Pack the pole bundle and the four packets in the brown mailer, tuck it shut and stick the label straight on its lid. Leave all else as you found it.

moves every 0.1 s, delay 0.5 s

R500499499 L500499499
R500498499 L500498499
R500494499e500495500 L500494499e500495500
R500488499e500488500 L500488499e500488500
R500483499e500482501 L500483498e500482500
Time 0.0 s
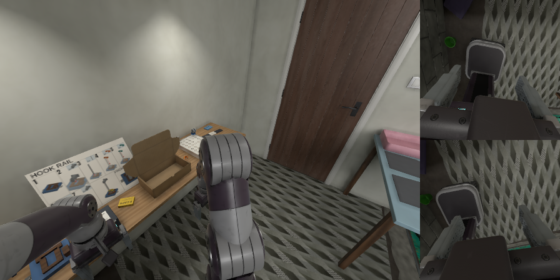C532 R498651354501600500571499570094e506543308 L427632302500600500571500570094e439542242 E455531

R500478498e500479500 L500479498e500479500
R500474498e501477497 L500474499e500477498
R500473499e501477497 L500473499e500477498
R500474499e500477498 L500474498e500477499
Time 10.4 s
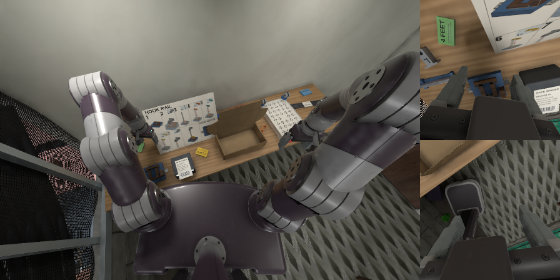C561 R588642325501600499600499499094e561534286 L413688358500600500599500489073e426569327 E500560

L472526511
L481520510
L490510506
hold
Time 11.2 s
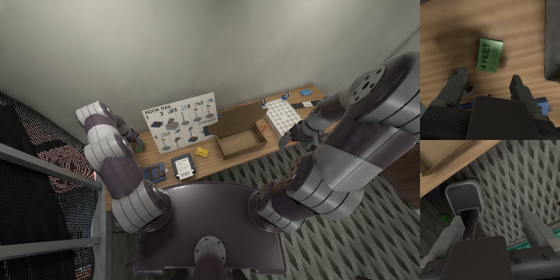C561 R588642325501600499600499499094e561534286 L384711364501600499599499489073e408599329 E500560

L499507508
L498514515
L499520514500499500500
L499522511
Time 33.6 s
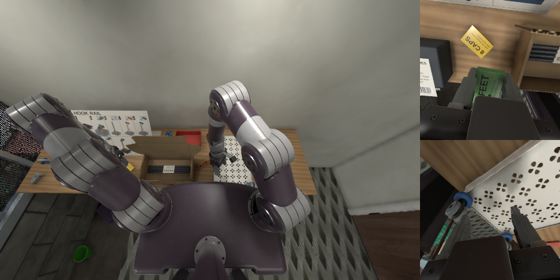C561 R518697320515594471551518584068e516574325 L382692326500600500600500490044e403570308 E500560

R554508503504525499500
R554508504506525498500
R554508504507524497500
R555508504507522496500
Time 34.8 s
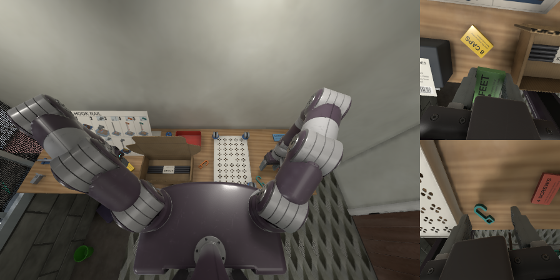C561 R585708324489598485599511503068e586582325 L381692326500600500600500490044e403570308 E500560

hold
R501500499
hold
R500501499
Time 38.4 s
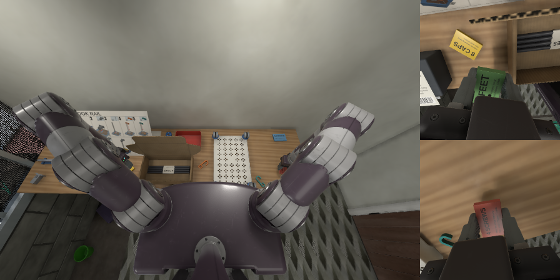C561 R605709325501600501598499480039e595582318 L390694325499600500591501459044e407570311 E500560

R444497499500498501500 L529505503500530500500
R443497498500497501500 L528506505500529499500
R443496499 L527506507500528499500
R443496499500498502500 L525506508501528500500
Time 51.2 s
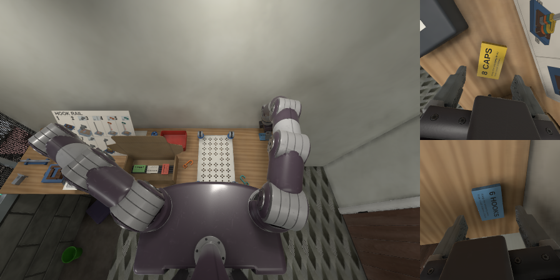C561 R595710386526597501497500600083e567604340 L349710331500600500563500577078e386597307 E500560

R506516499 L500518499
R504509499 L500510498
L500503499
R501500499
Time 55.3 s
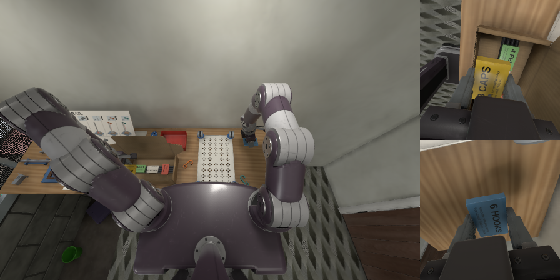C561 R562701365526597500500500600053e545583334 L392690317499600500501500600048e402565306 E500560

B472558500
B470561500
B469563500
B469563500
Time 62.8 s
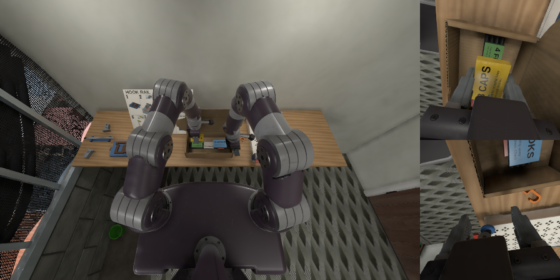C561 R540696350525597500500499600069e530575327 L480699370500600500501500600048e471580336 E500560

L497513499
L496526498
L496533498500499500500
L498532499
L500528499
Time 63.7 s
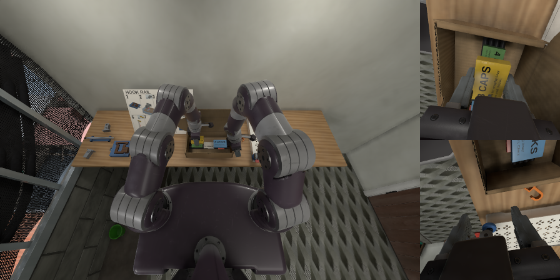C561 R541695349526597500500500600069e531575326 L479708370500600499500501600048e472588338 E500560

hold
hold
R503490509500500504467 L500485499
R505479521500500509500 L500470499500501500472
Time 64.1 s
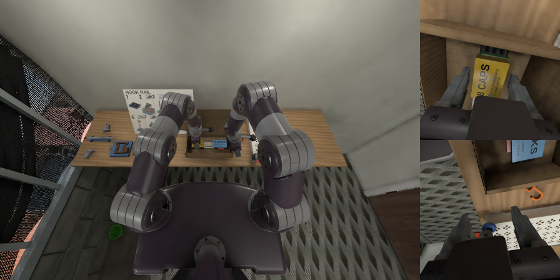C561 R541695349526597500500500600069e531574326 L479718370500600500500500600064e472597340 E500560

R508469531500500513500 L499459498501505500500
R509464536500500516500 L498456496501510500500
R509461540501500517500 L495462494502519500500
R508461541501500517500 L492473492502528500500
R505463544500499517500 L490479491503532500500
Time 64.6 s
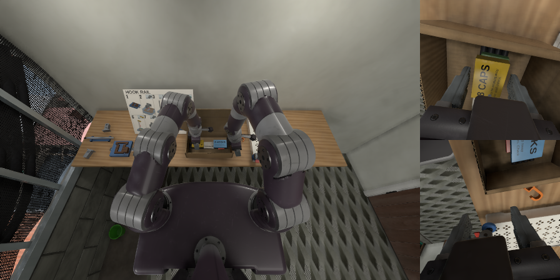C561 R542693352522597500500500600038e535571327 L479714370500600500500500600064e472591339 E500560

R503467545500499517500 L489480491503533500500
R501475539500500514500 L489481491504533500500
R499482530501500510500 L490481492504534500500
R498491515501500506500 L490481492503534500500
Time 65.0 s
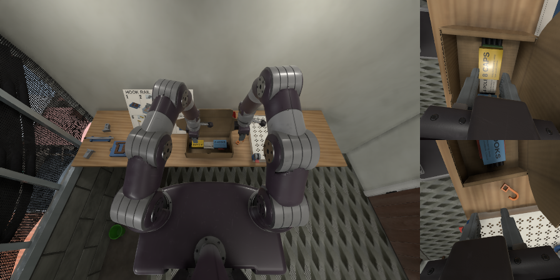C561 R546678367500600500501500600036e547563327 L478698369500600503520497598036e469577334 E500560

L489481494503533500500
R499499499 L488481496504533500500
L488482499504534500500
L488483502504534500500
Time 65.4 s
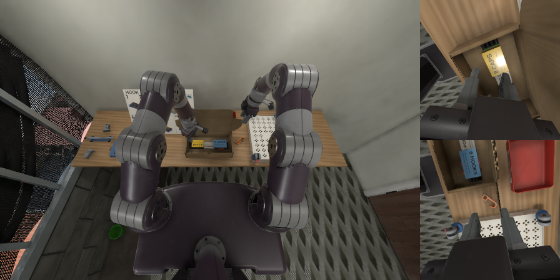C561 R547666384479598500501501600036e553567331 L474690365503600508564492577036e465568330 E500560

L487483505504534500500
L487484508504534500500
L488486510504534500500
L488488512504533501500
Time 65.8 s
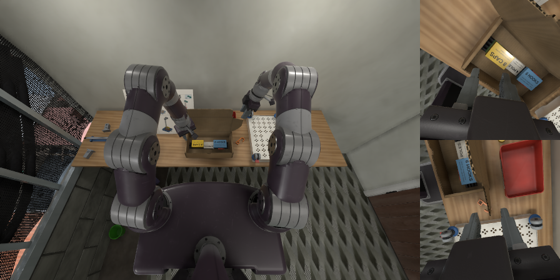C561 R547664387475597500500500600036e554567331 L470683364507599511590489543036e461562326 E500560

L488489514504533501500
L489490515504533500500
L490491516504534500500
L489492516504534500500
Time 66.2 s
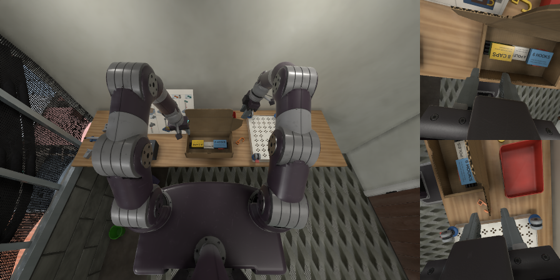C561 R547664387475597500500500600036e554568331 L464675367514598512599488488036e454558323 E500560

L489492517504533500500
L489491517504533500500
L489491516505533500500
L490492516505532500500
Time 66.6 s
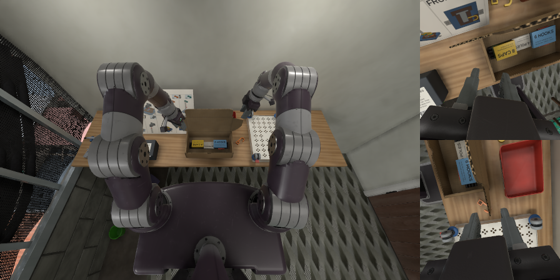C561 R547664387475597500500500600036e554567331 L459671373519598510581490443036e450560324 E500560

L490493515504530500500
L492494512503525500500
L494495508502517500500
L497497504502509500500
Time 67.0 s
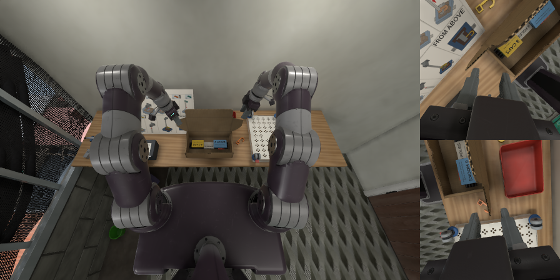C561 R547664387475597500500500600036e554567331 L455668380522597505549493413036e447563326 E500560

hold
hold
hold
hold
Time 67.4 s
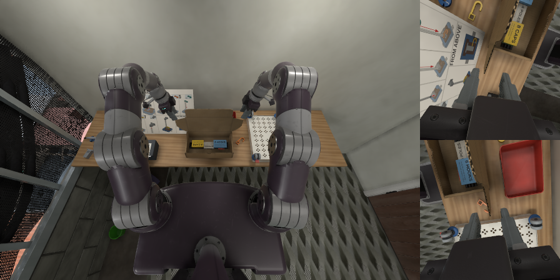C561 R547664387475597500500500600036e554567331 L451665386524597500505499400036e444568330 E500560

hold
hold
R499499499
hold
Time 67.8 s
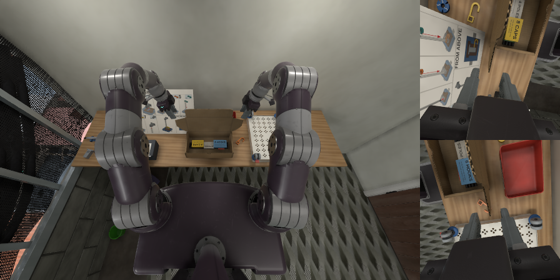C561 R547664387475597500500500600036e554567331 L450664387524597500500500400036e444568331 E500560

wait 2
R501509497 L502510498
R502520496 L504522498500501500500
R500527496 L506530499
R498528498500500499500 L507530500
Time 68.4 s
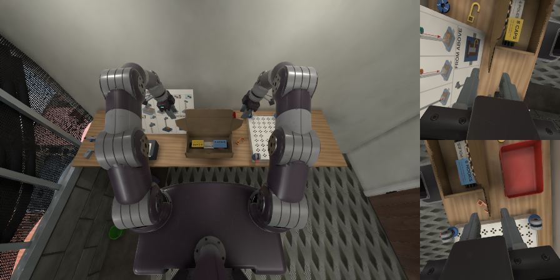C561 R547664387475597500500500600036e554567331 L450664387524597500500500400036e444568330 E500560

R496525498 L507527499
R495520498 L505521498
R496511498 L503512498
hold
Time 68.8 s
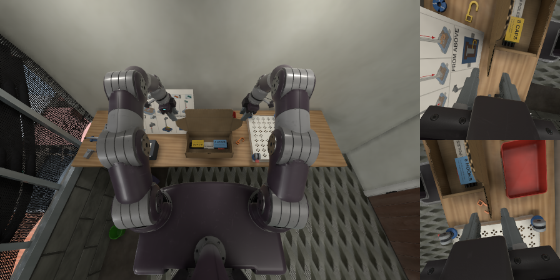C561 R547671386475597500500500600036e555571333 L452672387524597500499500400036e444573333 E500560

hold
R501499498500500500464 L500498499500500499464
L500499499
R500499499 L500499499500500500500
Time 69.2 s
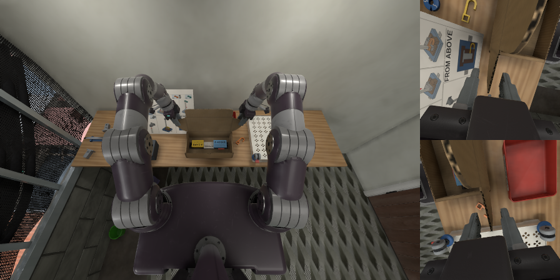C561 R546680386476597500500500600036e554576335 L454681387524597499499500400036e445578335 E500560

hold
hold
hold
R499499497500507500500 L501500496500494500500
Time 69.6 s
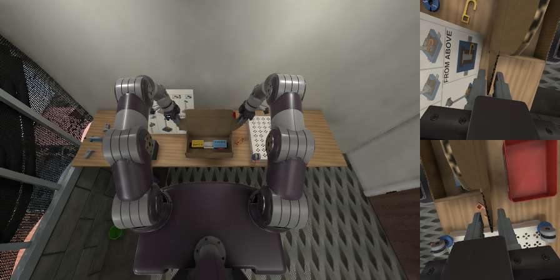C561 R546680386476597500500500600010e554577336 L454682387525597500499500400007e445579336 E500560

R499499494500513500500 L501500494500487500500
R499499492500517500500 L501500492500483500500
R499499492500518500500 L502500492500482500500
R498499493499519500500 L502500492500481500500
R498499493499519500500 L503500492499481500500
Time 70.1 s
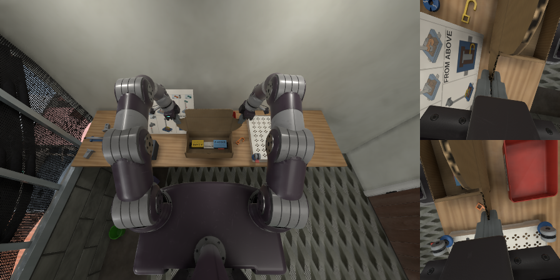C561 R546680386476597500500500600002e554577336 L454682387524597500499500400006e445579335 E500560

R498499493499519500500e498497497 L503500492499481500500e503491499
R497499492499519500500e496493496 L504500492500481500500e502494500
R497499492499519500500e497496498 L504500493500481500500e505493497
R497499493499519500500e494494497 L505500493500481500500e503498498
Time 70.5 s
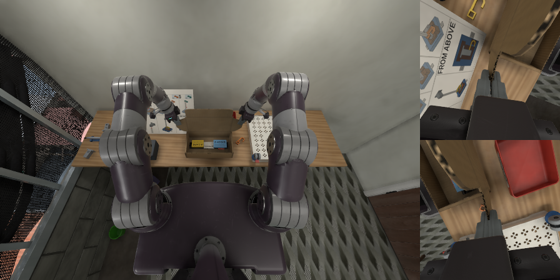C561 R545680383477597507525500597002e553572333 L454682385524597506525500403007e446574333 E500560

R496499493499519499500 L505500493499481500500
R496499493500519499500 L505500493499481500500
R496500494499519500500 L505500494500482499500
R495499494499519500500 L506500494500482499500
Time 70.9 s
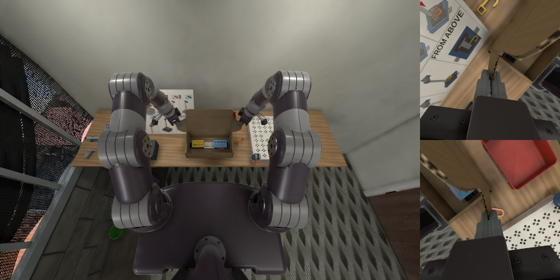C561 R544681381479597513551500586002e552570331 L455683382521597512550500414007e447571331 E500560

R495499495499519500500 L506500494500481500500
R495500495499518500500 L506500495500481500500
R495500494500518500500 L506500496501482499500
R495500494500519500500 L507500496501482499500
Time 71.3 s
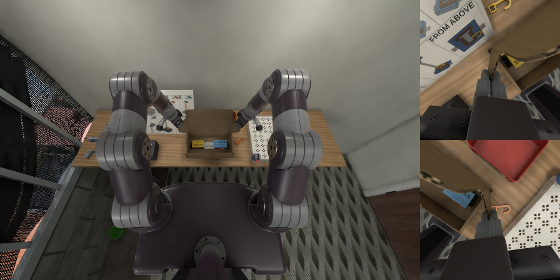C561 R542681379483597518573500569002e549567329 L457683380516597517572500431007e450569330 E500560

R494500493502519500500 L506501494503481499500
R495501493504518501500 L507501494505482499500
R496501492505513501500 L505502494506486499500
R498503490506509501500 L504503493507491499500
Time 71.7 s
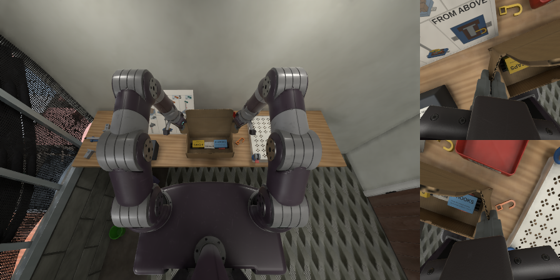C561 R540681377489597522589500546002e545566328 L460683378511597521588500453007e454567329 E500560

R499504489507507501500 L502504492508493499500
R499505488509508501500 L502505491510492498500
R498506487511510502500 L503506490512491498500
R499507486511511502500 L502508489512489498500
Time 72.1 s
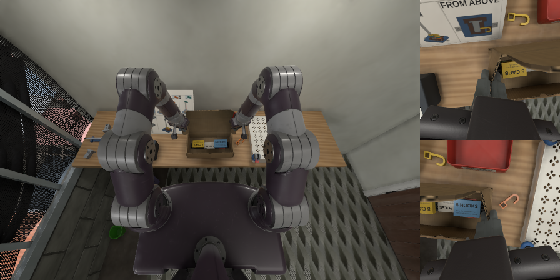C561 R537682376494596528597499524002e542565327 L462683376506596527597501475007e457565328 E500560

R500508486511511502500e500512479 L501508488512489497500e502521469
R500509489512511503500e496512487 L501509489513489496500e503514484
R499511490514509504500e494513493 L502511490515491495500e506512497
R500512489516507503500e493515500 L502513489516493496500e507515504
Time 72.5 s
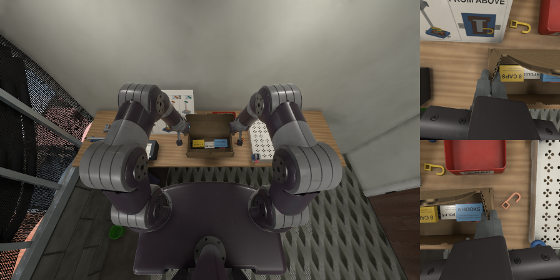C561 R536683373497592540599498512002e541570315 L463685373503592539599502487007e458571316 E500560

R501513487517504502500e491519509 L501514488517496497500e508521509
R502514487518502501500 L500515488518498498500
R502515489518501500500 L498516489519500499500
R503515490518500499500 L498516490518501500500
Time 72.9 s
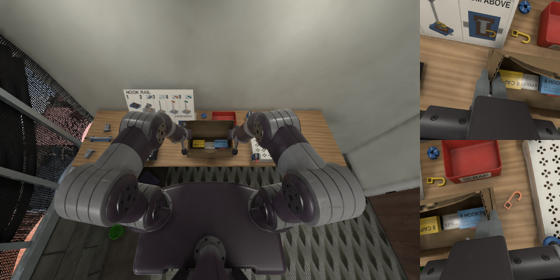C561 R534685368501581558600501497002e539578302 L465687369499581558600500503008e460579304 E500560

R503514492517500499500 L497516492517501500500
R504512493514500500500 L497514493514501500500
R503507495508501500500 L497509494508500500500e503524508
hold
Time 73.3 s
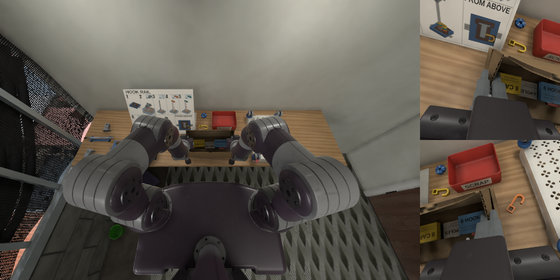C561 R534690364502566575600504494003e536585304 L466691365498566575600496506007e463586306 E500560

R502500498
hold
L497502497499500500510
hold
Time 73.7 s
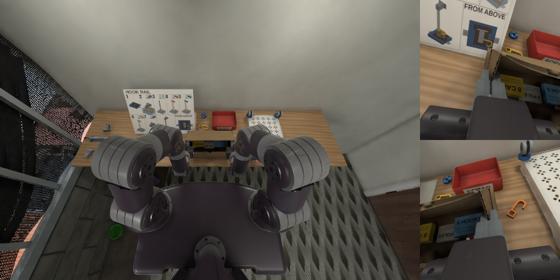C561 R534696361501546589600503498003e533601308 L466697362500546589600496502006e466602309 E500560

hold
hold
L500498498
L500493487e506496502
